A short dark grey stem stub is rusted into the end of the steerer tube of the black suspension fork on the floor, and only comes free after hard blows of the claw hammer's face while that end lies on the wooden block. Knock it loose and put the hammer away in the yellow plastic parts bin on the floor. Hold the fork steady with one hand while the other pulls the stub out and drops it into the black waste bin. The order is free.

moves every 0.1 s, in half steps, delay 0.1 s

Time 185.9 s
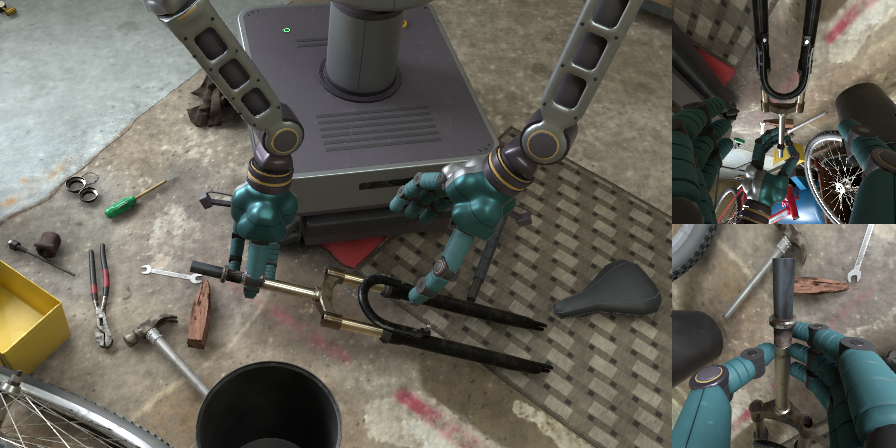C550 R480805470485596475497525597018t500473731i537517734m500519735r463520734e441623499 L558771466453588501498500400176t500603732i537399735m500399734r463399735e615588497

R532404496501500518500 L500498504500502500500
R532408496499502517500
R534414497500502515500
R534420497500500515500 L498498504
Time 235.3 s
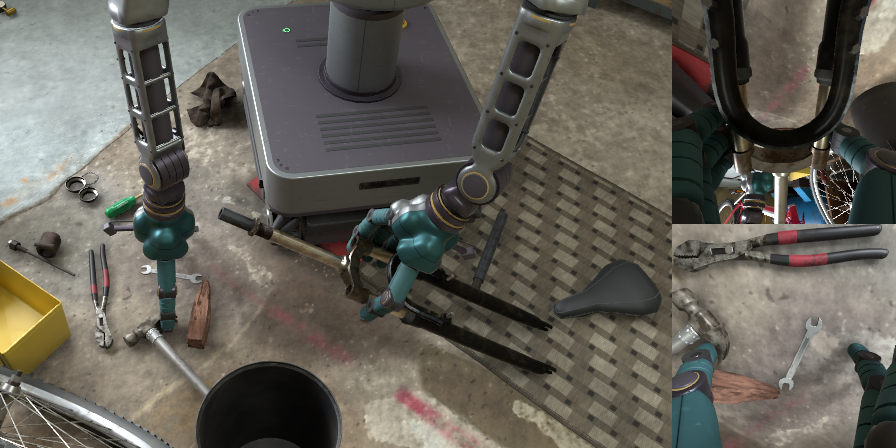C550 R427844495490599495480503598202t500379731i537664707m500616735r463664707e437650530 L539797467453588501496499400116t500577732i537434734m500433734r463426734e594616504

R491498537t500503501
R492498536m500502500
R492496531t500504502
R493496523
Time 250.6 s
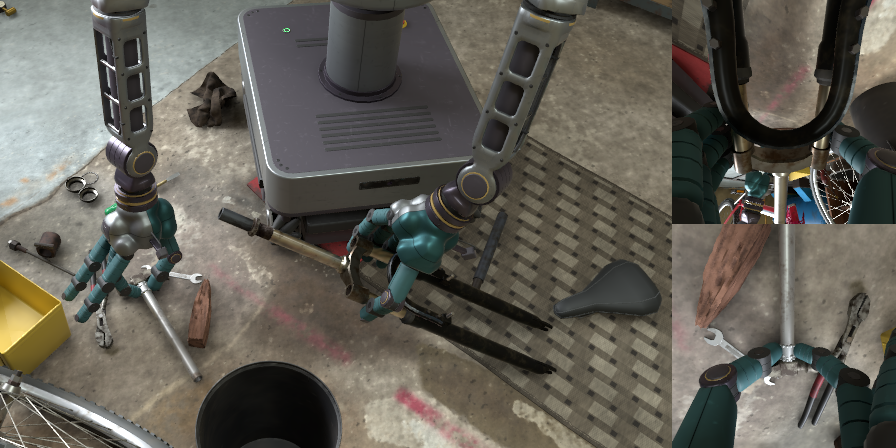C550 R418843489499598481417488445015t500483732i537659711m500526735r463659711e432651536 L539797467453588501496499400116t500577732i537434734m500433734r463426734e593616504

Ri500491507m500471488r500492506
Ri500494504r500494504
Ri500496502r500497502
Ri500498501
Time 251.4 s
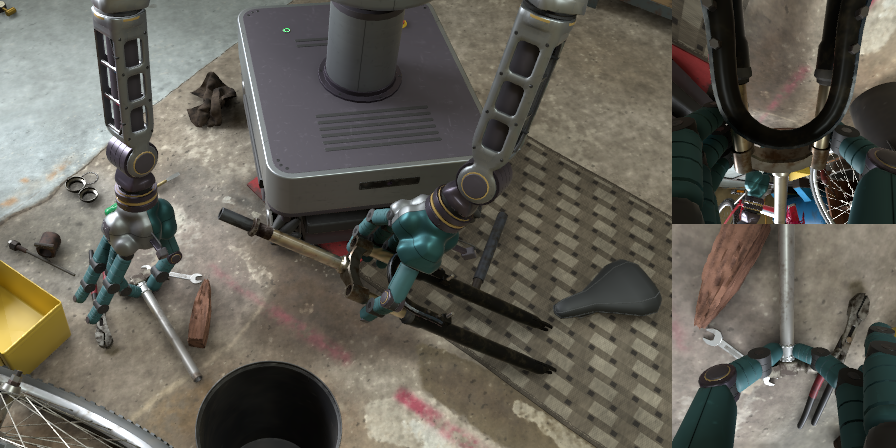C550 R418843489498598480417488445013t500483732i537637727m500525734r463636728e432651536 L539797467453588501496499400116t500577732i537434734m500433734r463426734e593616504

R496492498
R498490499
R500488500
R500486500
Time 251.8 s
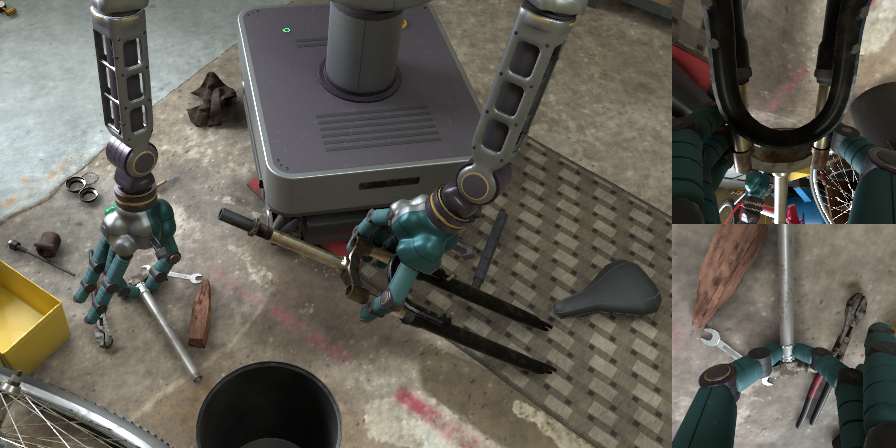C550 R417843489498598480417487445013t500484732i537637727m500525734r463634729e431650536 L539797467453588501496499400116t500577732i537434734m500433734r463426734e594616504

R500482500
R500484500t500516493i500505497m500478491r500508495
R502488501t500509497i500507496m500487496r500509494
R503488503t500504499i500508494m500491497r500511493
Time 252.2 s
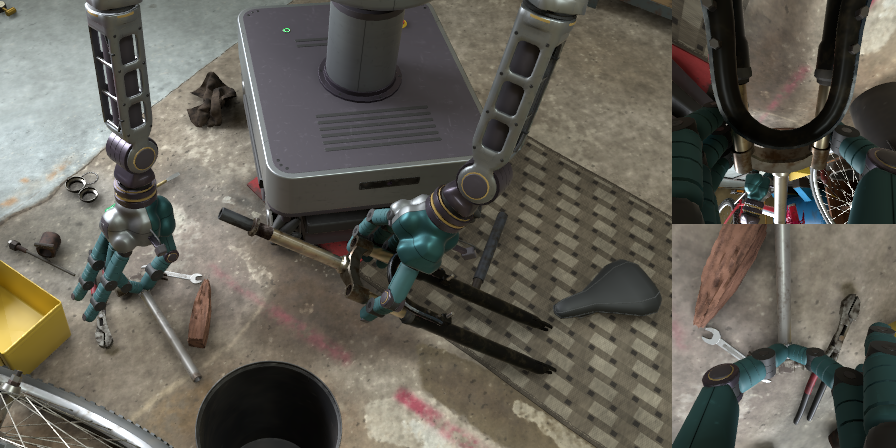C550 R417840488497598479418486445000t500492728i537637727m500515731r463635729e428647533 L539797467453588501496499400116t500577732i537434734m500433734r463426734e593616504

R502486501t500501500i500509494m500496499r500511492
R502484501t500497503i500524481m500502503r500527479
R500486500m500501503
hold
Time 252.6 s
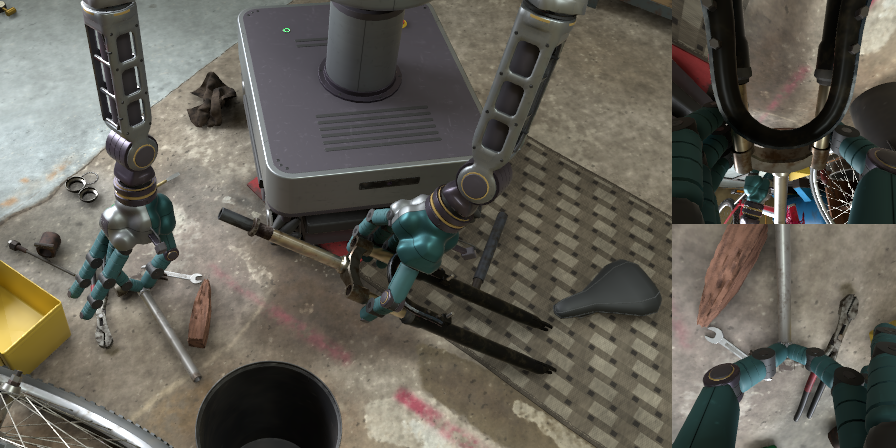C550 R417838489497598479417486445000t500491730i537647721m500516732r463644723e427644532 L539797467453588501496499400116t500577732i537434734m500433734r463426734e594616504

R500494500m500496501
Rm500495500
Rm500494500
Rt500501499m500497498r500503497 L500496500500500500500
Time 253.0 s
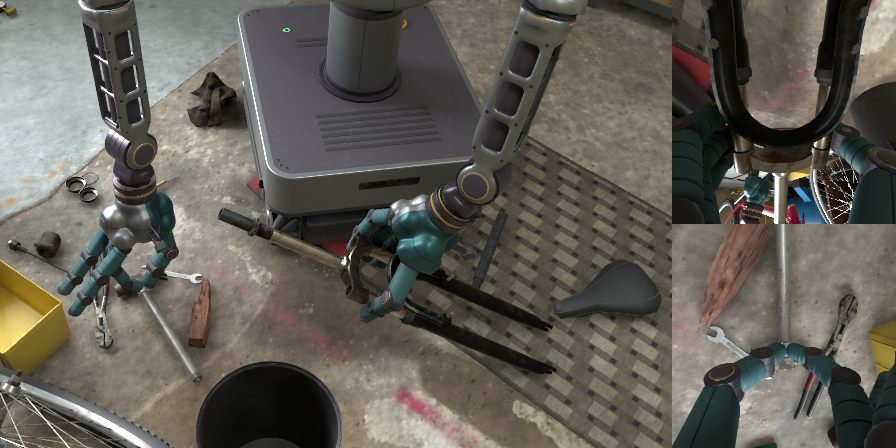C550 R417837489497598479417486445000t500488732i537664707m500515735r463661710e426644531 L539797467453588501496499400116t500577732i537434734m500433734r463426734e594616504

Rt500509496i500494505m500486494r500500499
Rt500516492i500490508m500476488r500495504 L501492503
Rt500519491i500490508m500471486r500491507
Ri500490508r500492506
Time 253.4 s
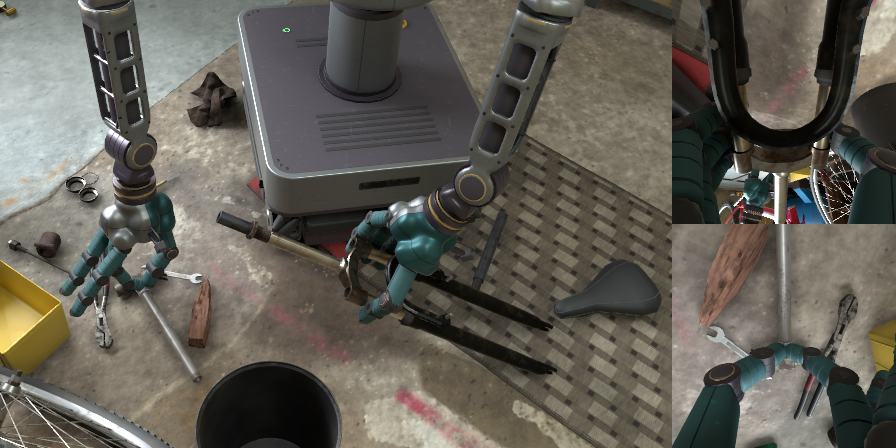C550 R417837489497598480417486445000t500489731i537659711m500512734r463656714e426644531 L538799467454589500496498400116t500577732i537434734m500433734r463426734e593618505

Rt500516491i500490507m500473486r500494504 L506476500
R502486505t500510493i500495503m500480489r500501499
R506472511t500495497i500506496m500498496r500511492 L504478500
R510460519t500483500i500515489m500515501r500524481
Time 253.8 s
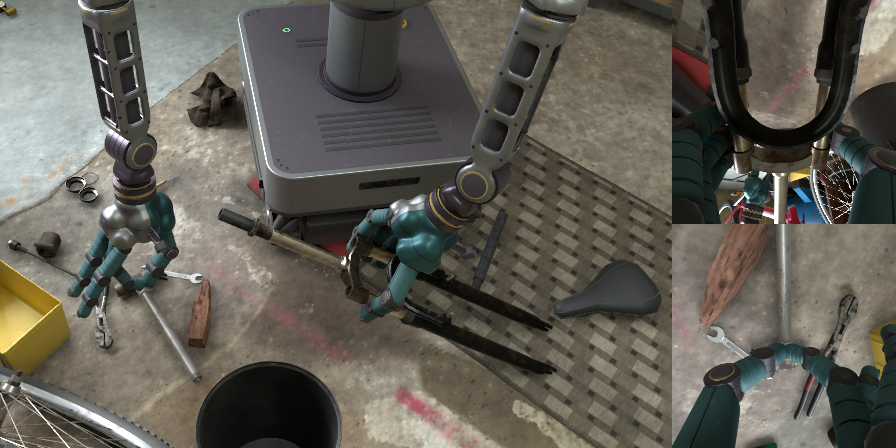C550 R417837489498598480417486445000t500490731i537647719m500511734r463641725e425643531 L539798467454589500496498400116t500577732i537434735m500433734r463426734e594616504

R513456527t500481501i500515489m500520502r500521483
R510466523t500482502r500511490
R505482513m500509501r500506494
Rt500495501m500502501r500506494
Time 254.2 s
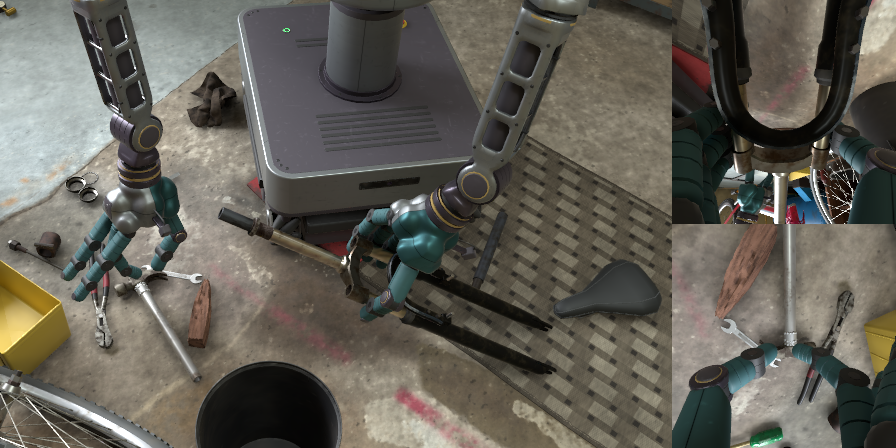C550 R419830493496598479418485445027t500472731i537663708m500528734r463659711e419634526 L539798467453588500496498400116t500577732i537434735m500433734r463426734e594616504

Rt500499501m500499500r500506494
Rr500506494
Rt500499501i500500499m500501500r500504497
Rt500484506i500494505m500516505r500496503
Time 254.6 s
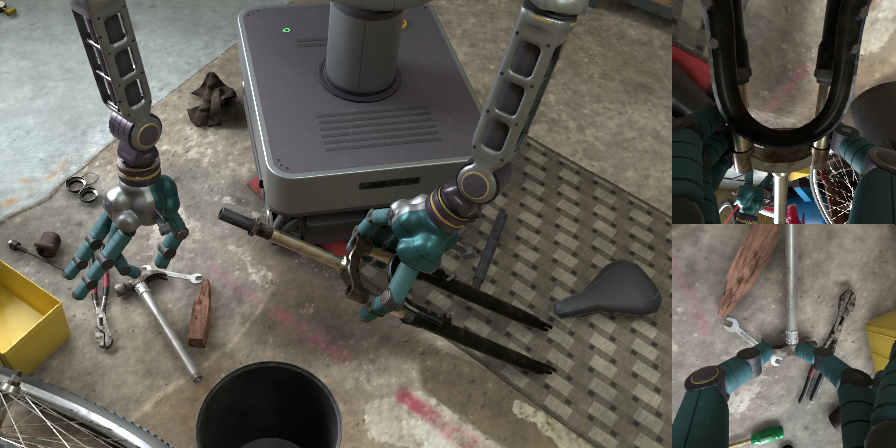C550 R419830494497598479418486445034t500468732i537663707m500530735r463657713e419634526 L539798467453588500496498400116t500577732i537434735m500433734r463426734e594616504

Rt500459508i500479515m500545507r500483511
Rt500429503i500472518m500555505r500471518
Rt500429495i500466517m500556498r500465518
Rt500451493m500538495
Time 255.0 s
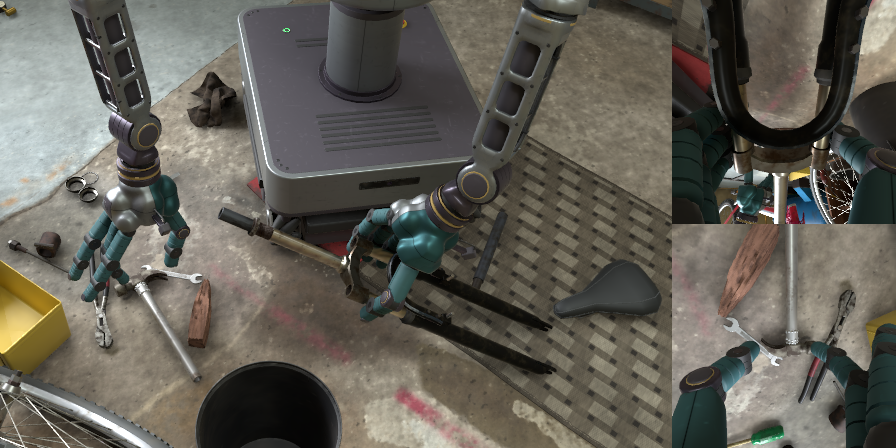C550 R419829494497598480418486445106t500433740i537639726m500567742r463643723e419634526 L539798467453588500496498400116t500577732i537434735m500433734r463426734e594616504

Rt500475494i500489502m500530494r500485506
Rt500488497i500498499m500520495
Rt500493498
Rt500493498
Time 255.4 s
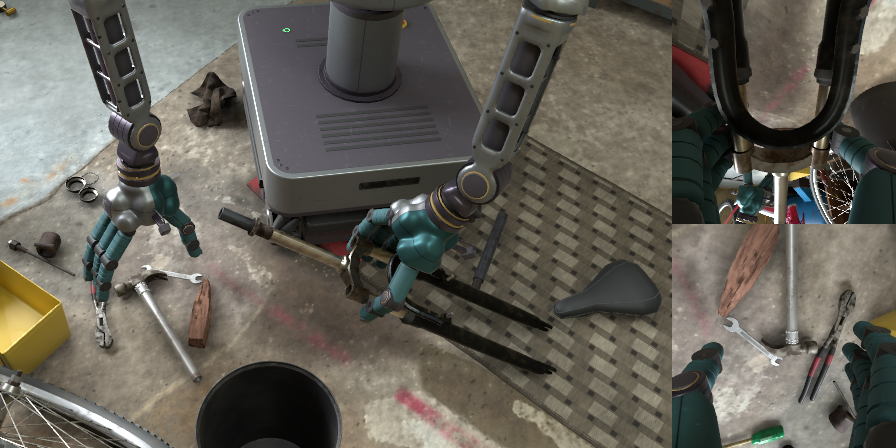C550 R419829494497598480417486445198t500385734i537617735m500611736r463618734e419634527 L539798467453588500496498400116t500577732i537434735m500433734r463426734e594616504

Rt500507499i500496500m500497499r500495500
R500494500500504500500t500512499i500490500m500490500r500490500
R499494502500508500500i500488500m500488500r500488500
R499496502500512500500t500509499i500489500m500488500r500488500
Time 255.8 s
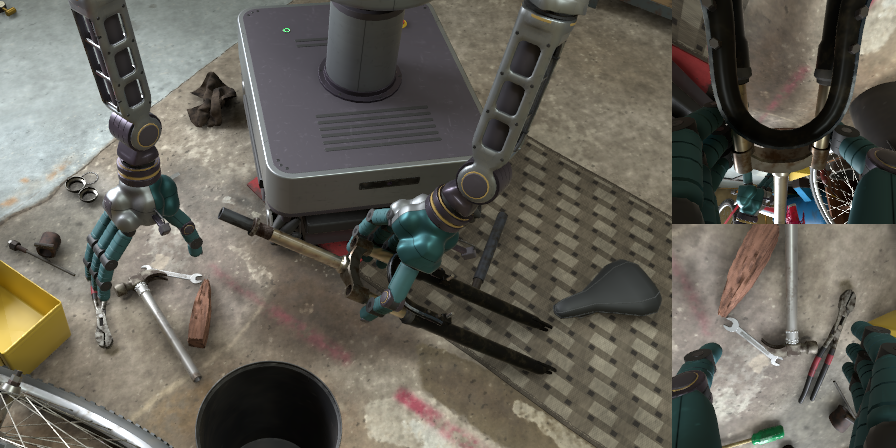C550 R419829494497598480417486446195t500388733i537612735m500611735r463612735e419634526 L539798467453588500496498400116t500577732i537434735m500433734r463426734e594616504

R501496503501514498500t500507500i500489500m500489500r500488500
R502496501501518498500t500506500i500489500m500489500r500488500
R499494502501520498500t500506500i500489500m500489500r500488500
R501496503501520498500t500507500i500489500m500489500r500488500
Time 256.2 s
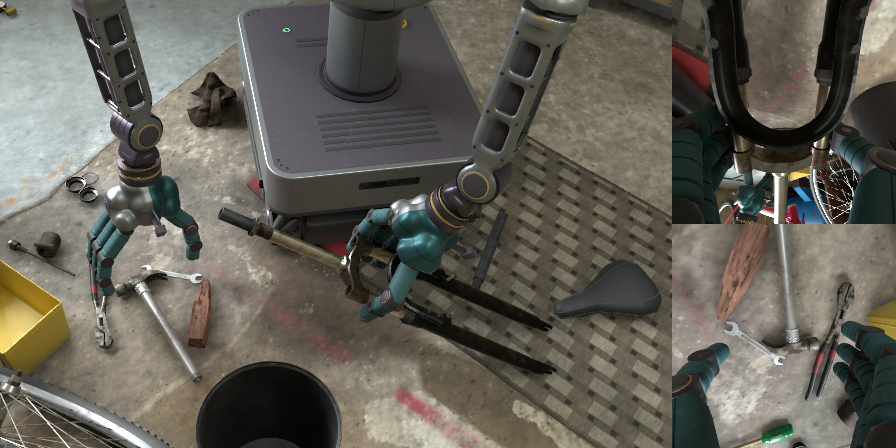C550 R419829494496598481412488455171t500397732i537597735m500596735r463596735e419633526 L539798467453588500496498400116t500577732i537434735m500433734r463426734e594616504

R499494502501520498500t500508500i500488500m500489500r500488500
R499494502501520498500t500508500i500488500m500488500r500488500
R499494502501520498500t500509500i500488500m500488500r500488500
R501496503501520498500t500509500i500488500m500488500r500488500
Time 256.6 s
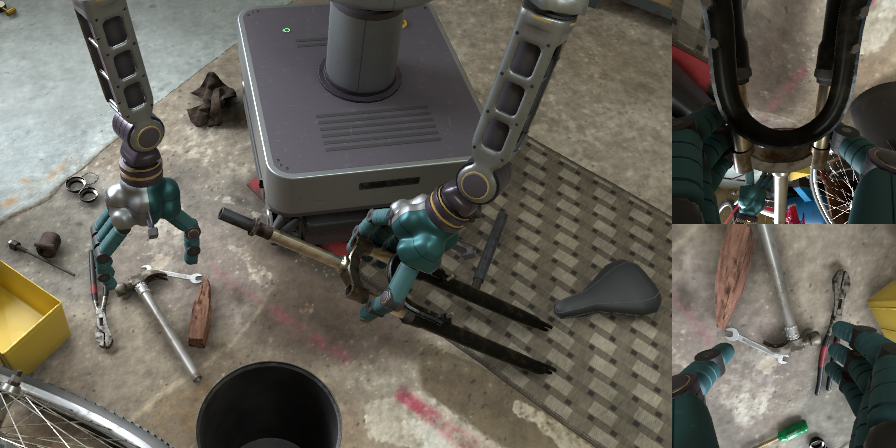C550 R419829495495598482406490469149t500406732i537583735m500583735r463582735e420633525 L539798467453588500496498400116t500577732i537434735m500433734r463426734e594616504

R501496503501520498500t500510500i500488500m500488500r500488500
R501496503501520498500t500510500i500488500m500488500r500488500
R499494502501520498500t500511500i500488500m500488500r500488500
R499494502503520499500t500511500i500488500m500488500r500488500
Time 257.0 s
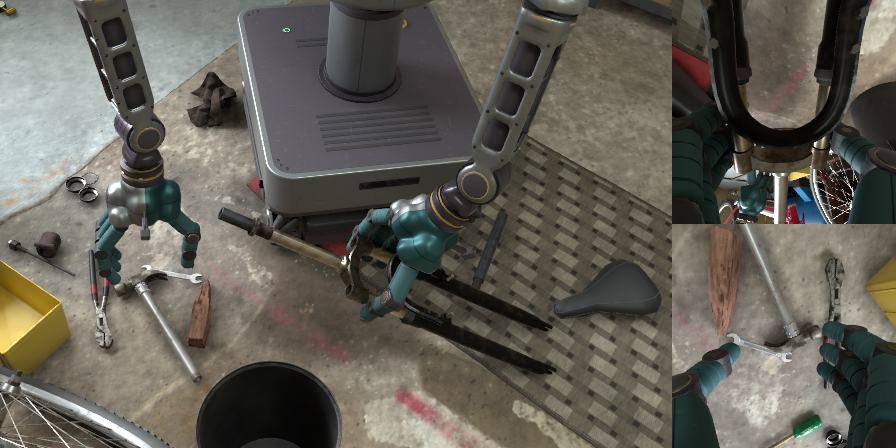C550 R419829495494598483402491483124t500416732i537569735m500568735r463567735e420633524 L539798467453588500496498400116t500577732i537434735m500433734r463426734e594616504

R499494502502520501500t500512500i500488500m500488500r500488500
R501496503500518500500t500511500i500488500m500488500r500488500
R500496504501518498500t500511500i500488500m500488500r500488500
R500494504501520498500t500511500i500488500m500488500r500488500
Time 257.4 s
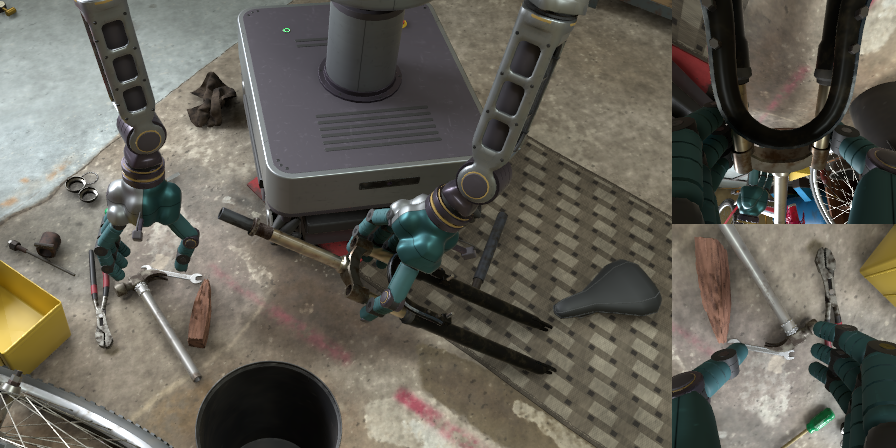C550 R419829496493599485400492497097t500428732i537555735m500554735r463553735e421633523 L539798467453588500496498400116t500577732i537434735m500433734r463426734e594616504

R499494502501522498500t500512500i500488500m500488500r500488500
R501494503501520498500t500512500i500488500m500488500r500489500
R499496502501520498500t500512500i500495500m500495500r500495500
R501494503503520499500t500512500i500495500m500495500r500496500
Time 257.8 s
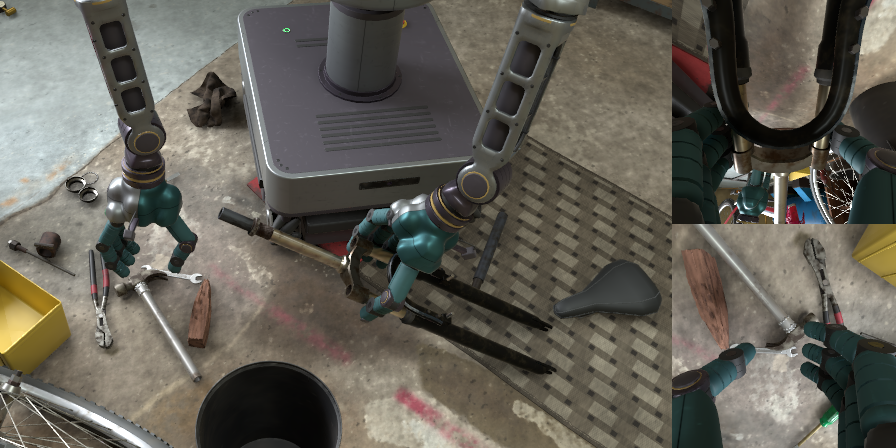C550 R419829496493599487401494512070t500441732i537540735m500540735r463539735e421632522 L539798467453588500496498400116t500577732i537434735m500433734r463426734e594616504

R501496503503520499500t500513500i500497500
R501494503501520498500t500513500
R498496504501520498500t500502499r500499500
R498494504501520498500t500505498i500496499m500497499r500497499
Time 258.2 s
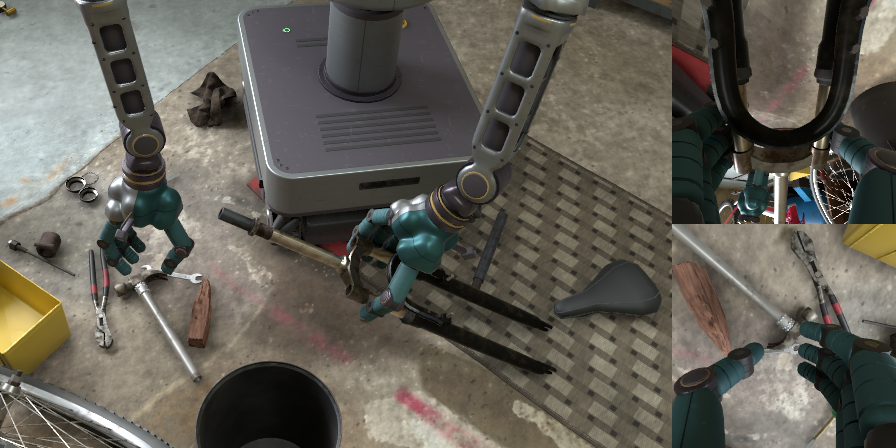C550 R419829497492599489404496526052t500455732i537535735m500535735r463535735e423632521 L539798467453588500496498400116t500577732i537434735m500433734r463426734e594616504

R501494503501520498500t500504500i500499500m500500499r500499500
R500494504501520498500t500505500i500499500m500499500r500499500
R498496504501520498500t500507498i500498499m500497499r500497499
R498496504503520499500t500500501i500501500m500501500r500501500
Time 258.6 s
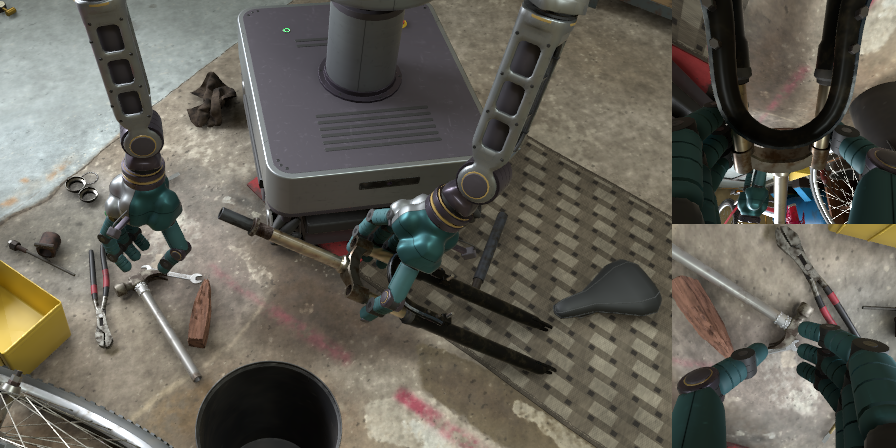C550 R419829497492599491409497540045t500460732i537534734m500534734r463534734e423632520 L539798467453588500496498400116t500577732i537434735m500433734r463426734e594616504

R501496503503520499500t500501500m500502500
R502494501501520498500t500500501
R500494504501520498500m500501501
R500494506501520498500
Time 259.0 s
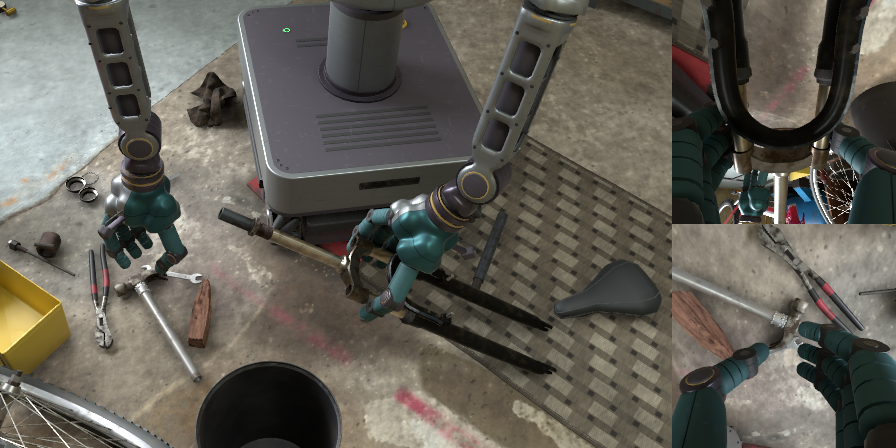C550 R419829497493599493415498553045t500462732i537534734m500535734r463534734e424631518 L539798467453588500496498400116t500577732i537434735m500433734r463426734e594616504

R501494503501520498500
R498494504503520499500
R498496504503520499500
R501496503501520498500
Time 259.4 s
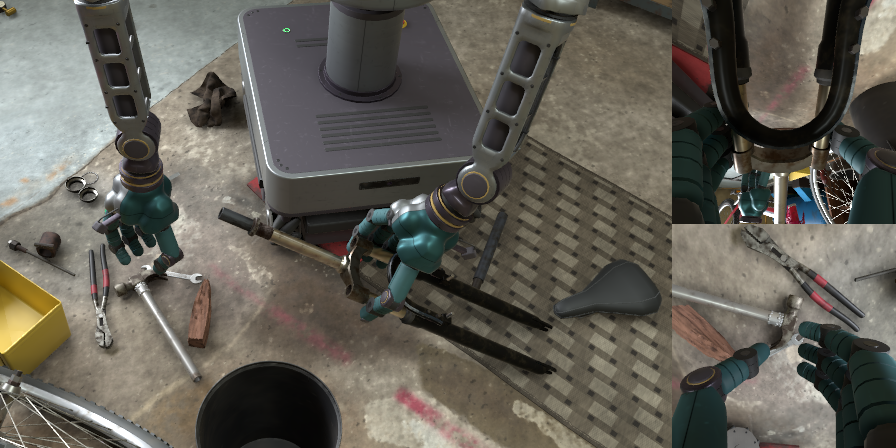C550 R419828498493600495424499565044t500463732i537534734m500535735r463534734e425631517 L539798467453588500496498400116t500577732i537434735m500433734r463426734e594616504

R501494503501518498500
R500494504500516500500
R501494503500516500500
R500496504503514499500
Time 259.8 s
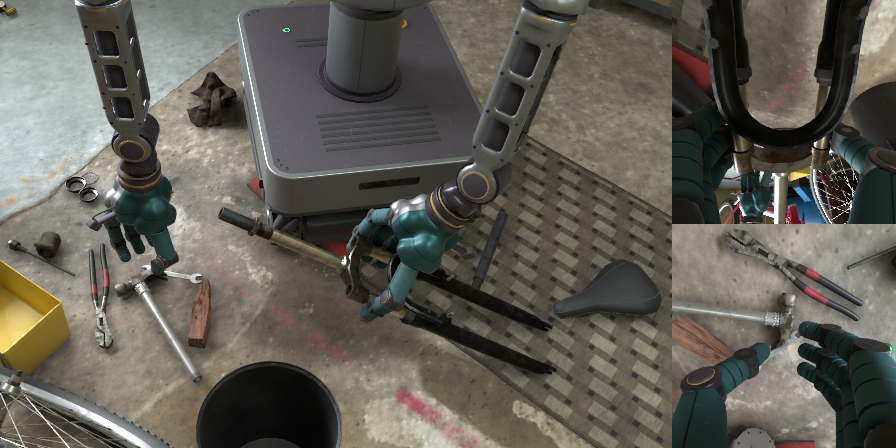C550 R419828498494600496434499575044t500463732i537534734m500535735r463534734e426631516 L539798467453588500496498400116t500577732i537434735m500433734r463426734e594616504

R499494502501512498500
R501494503501510498500
R501494507500510500500
R502496501500508500500
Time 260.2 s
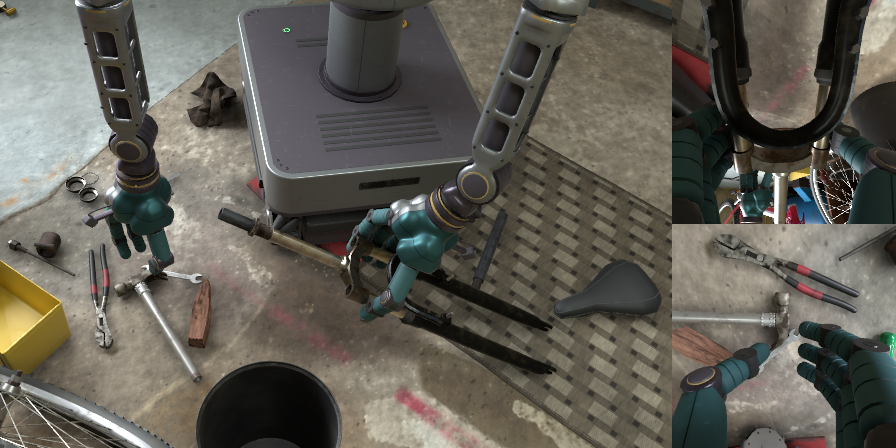C550 R419828499495600497441499581044t500463732i537534734m500535735r463535734e428631515 L539798467453588500496498400116t500577732i537434735m500433734r463426734e594616504

R501494503502506501500
hold
R501494503
hold
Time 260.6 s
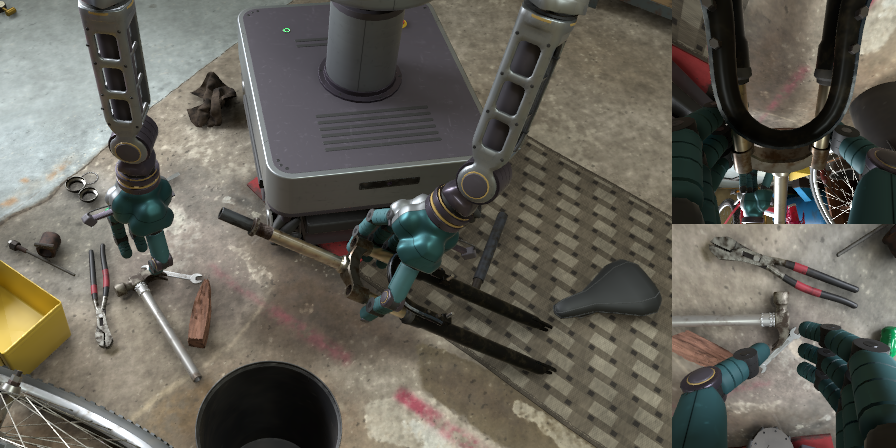C550 R419828499495600498445499583044t500463732i537534734m500535735r463535734e430630513 L539798467453588500496498400116t500577732i537434735m500433734r463426734e594616504

hold
hold
hold
hold
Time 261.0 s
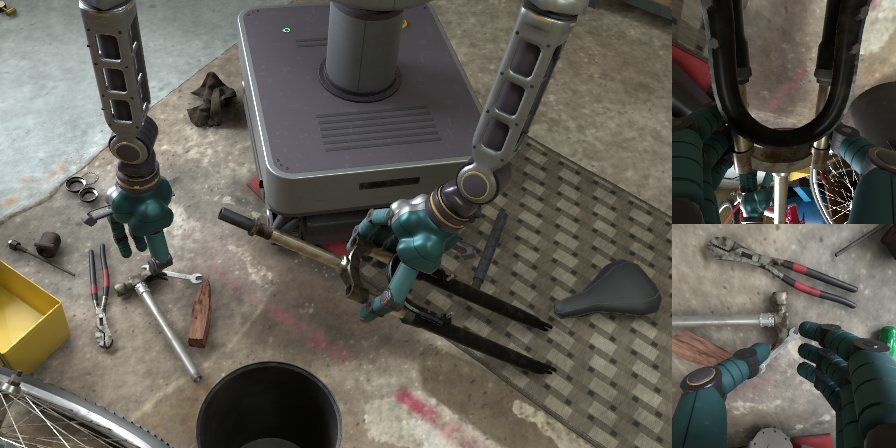C550 R419828499495600498445499583044t500463732i537534734m500535735r463535734e430631513 L539798467453588500496498400116t500577732i537434735m500433734r463426734e594616504

hold
Re495504507
hold
hold
R502494501498500499500e488504514
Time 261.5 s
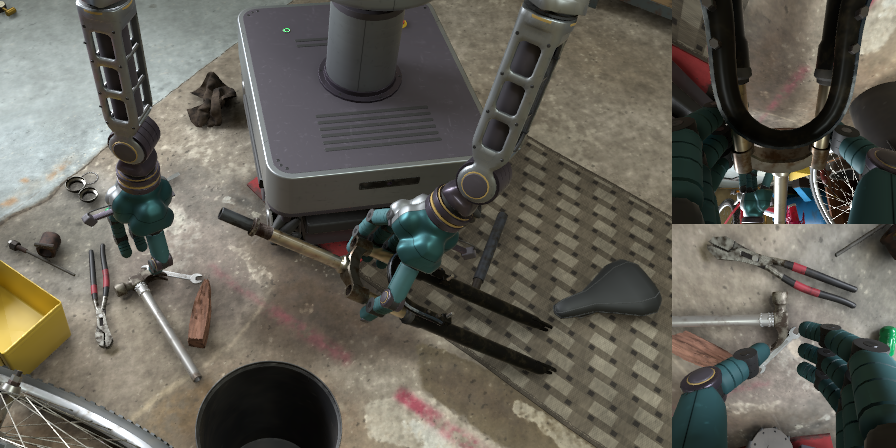C550 R419828499495600498445498583044t500463732i537534734m500535735r463535734e429631514 L539798467453588500496498400116t500577732i537434735m500433734r463426734e594616504

Re477506525
Re473506530
Re473510534
R498510499e491524533
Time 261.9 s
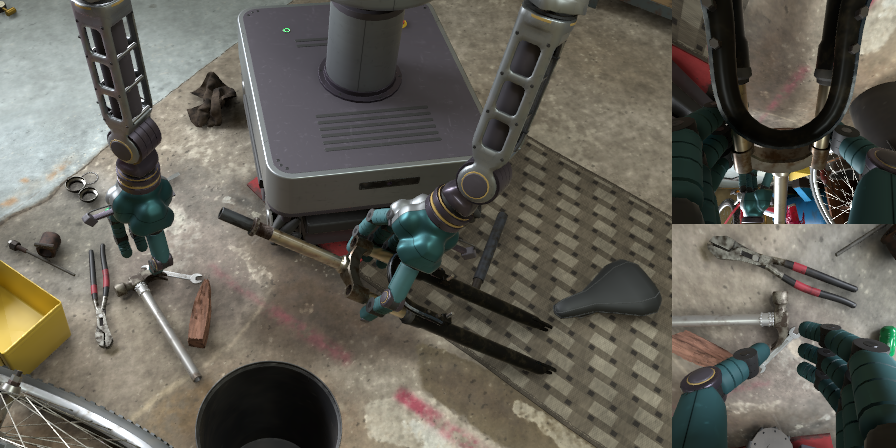C550 R419828499495600498445499583044t500463732i537534734m500535735r463535734e424631518 L539798467453588500496498400116t500577732i537434735m500433734r463426734e594616504

R498530495e516546535
R500548494e530568547
R499552491
R496546494
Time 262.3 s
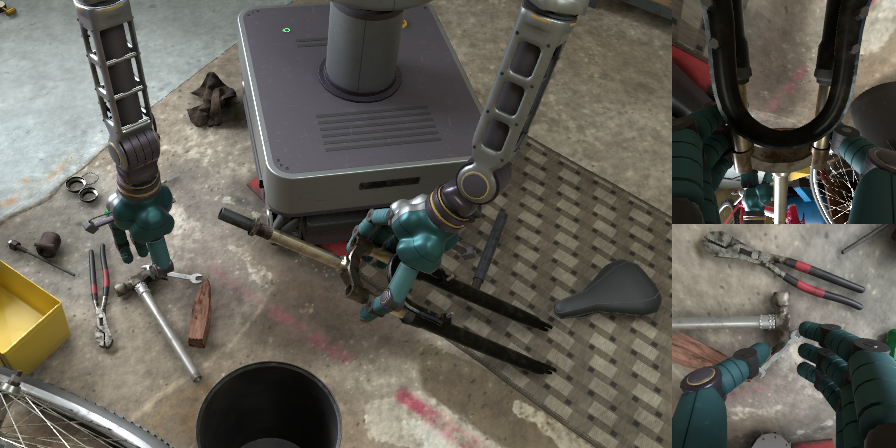C550 R419834498495600499445499583044t500463732i537534734m500535735r463535734e425638525 L539798467453588500496498400116t500577732i537434735m500433734r463426734e594616504

R497536497
R496522500
R497510501
hold
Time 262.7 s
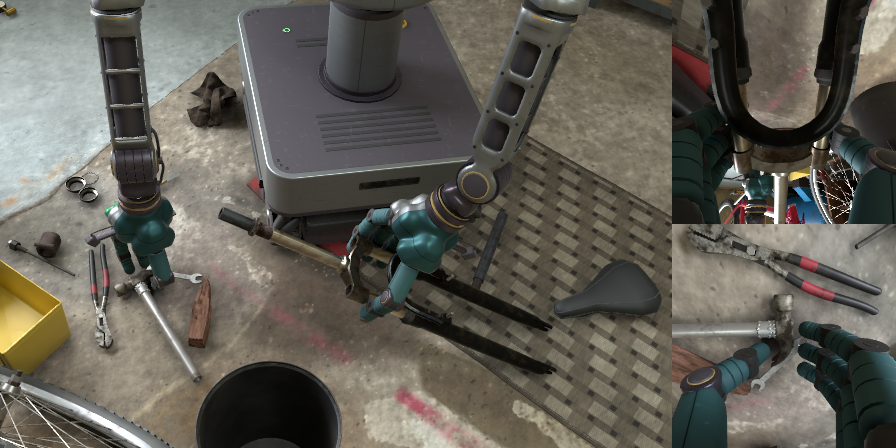C550 R419842498496600499445498583044t500463732i537534734m500535735r463535734e431650536 L539798467453588500496498400116t500577732i537434735m500433734r463426734e594616504

hold
Rt500504500i500496500m500495500r500496500
hold
Rt500504500i500496500m500495500r500496500
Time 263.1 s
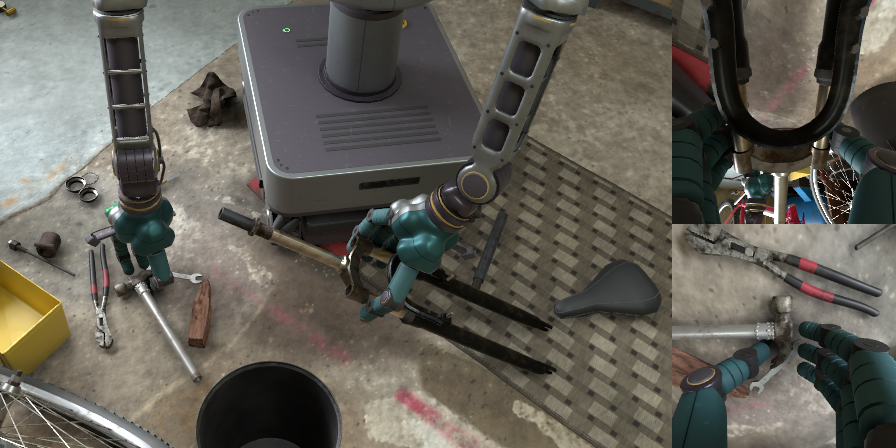C550 R418843498495600498445499583042t500463732i537534734m500534735r463534734e431650536 L539798467453588500496498400116t500577732i537434735m500433734r463426734e594616504

Rt500504500i500496500m500495500r500496500
Rt500504500i500496500m500495500r500496500
Rt500504500i500496500m500495500r500496500
Rt500504500i500496500m500495500r500496500
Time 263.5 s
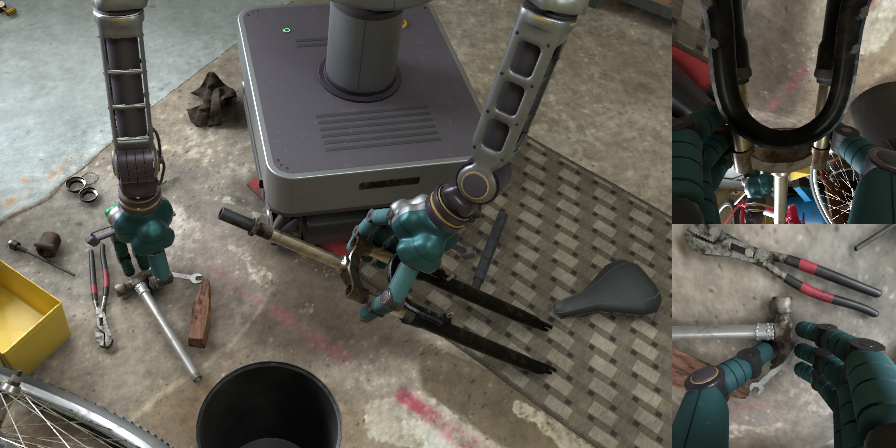C550 R418843498495600498445499583032t500468732i537529734m500528734r463529734e431650536 L539798467453588500496498400116t500577732i537434735m500433734r463426734e594616504

Rt500504500i500496500m500495500r500496500
Rt500504500i500496500m500496500r500496500
Rt500504500i500500501m500496500r500496500
Rt500504500i500501500m500496500r500496500
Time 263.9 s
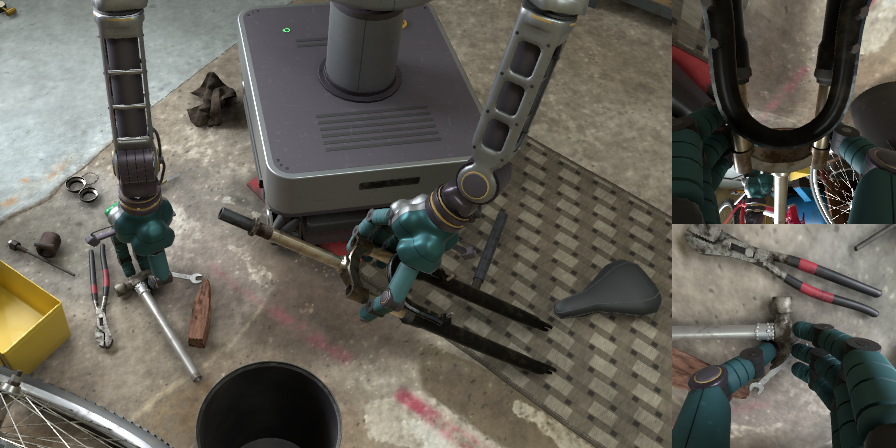C550 R418843498495600498445499583022t500473731i537525735m500523734r463524734e431651536 L539798467453588500496498400116t500577732i537434735m500433734r463426734e594616504

Rt500504500m500501500r500496500
Rt500504500m500501500r500496500
Rt500504500r500496500
Rt500500501r500496500
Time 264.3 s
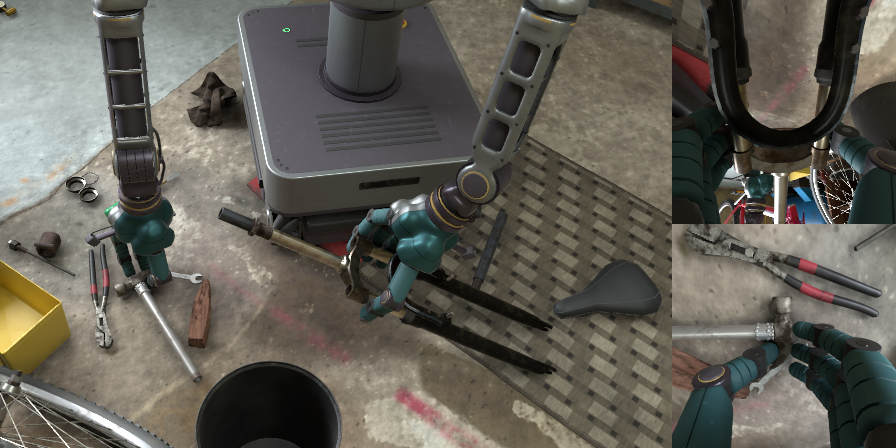C550 R418843498495600498445499583018t500477731i537526735m500523734r463520734e431650536 L539798467453588500496498400116t500577732i537434735m500433734r463426734e594616504

Rt500499500r500496500
Rr500496500
Rr500496500
Rr500496500
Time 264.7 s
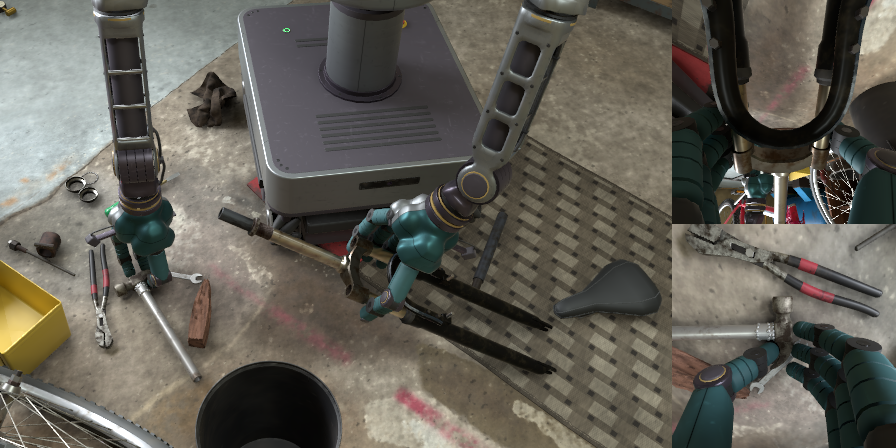C550 R418843498495600498445499583018t500477732i537526735m500523734r463515734e431650536 L539798467453588500496498400116t500577732i537434735m500433734r463426734e594616504

Rt500503499i500498500m500499500r500499500
Rt500511496i500494498m500495499r500496498
Rt500517493i500491497m500492497r500493496
Rt500518493i500490497m500491497r500492496
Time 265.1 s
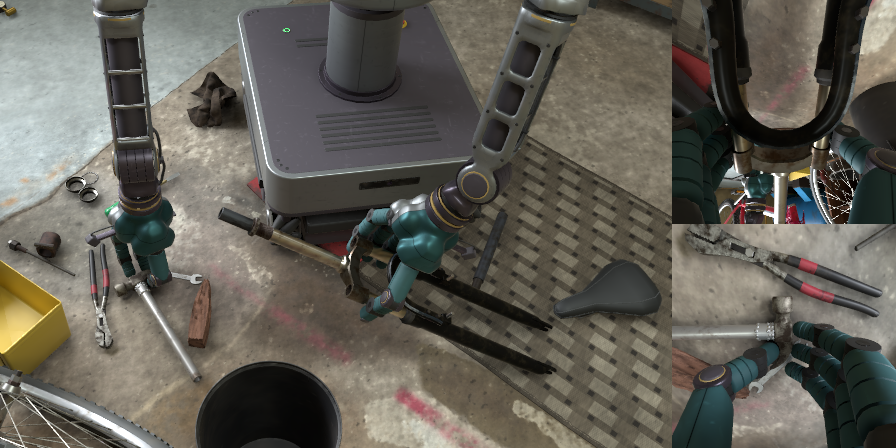C550 R418843498495600498445499583016t500478731i537525735m500523734r463513735e431651536 L539798467453588500496498400116t500577732i537434735m500433734r463426734e594616504

Ri500490497m500490497
hold
Rm500489497r500498500
hold
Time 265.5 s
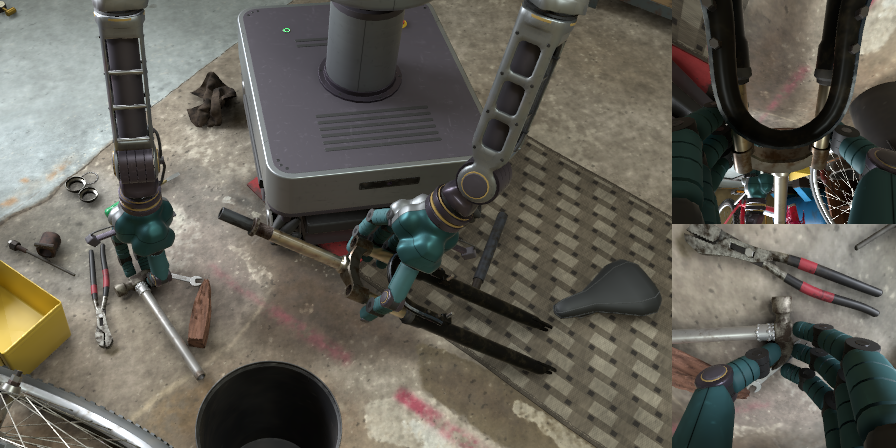C550 R418843498495600498445499584013t500481731i537524734m500523734r463506731e431651536 L539798467453588500496498400116t500577732i537434735m500433734r463426734e594616504

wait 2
R502492501
R502490501
R502488501
R502486501i500489497m500487496
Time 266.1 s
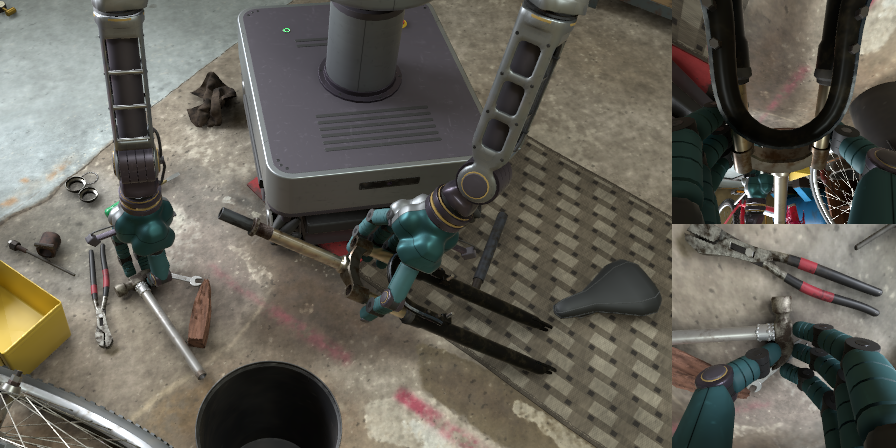C550 R419843498495600498445499584013t500481731i537524734m500523734r463505731e431650536 L539798467453588500496498400116t500577732i537434735m500433734r463426734e594616504

R500484500
R498482499
R500480500
R502480501
